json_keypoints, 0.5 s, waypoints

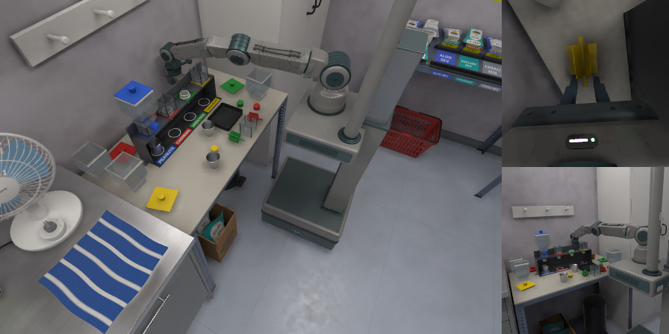R 773 106 24, 0 0 -100, -96 28 0, 30. Base. Camera -49 995 940, 26 -54 -80, -90 -43 0
{"arm": {"points": [773.1, 106.1, 144.1, 796.8, 98.6, 24.0, 748.6, 112.6, 24.1]}, "base": [0.0, 0.0, 0.000]}

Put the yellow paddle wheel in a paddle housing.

{"arm": {"points": [773.0, 105.9, 143.1, 782.5, 102.7, 23.1, 763.1, 108.3, 23.1]}}
